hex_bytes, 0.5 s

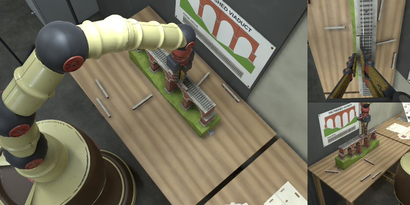R 70 1063 540, 0 100 0, 79 0 62, 9. Base. Camera 1298, -2 93 38, 100 3 0

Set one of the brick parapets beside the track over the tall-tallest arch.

80080282E800800800FF1800800800
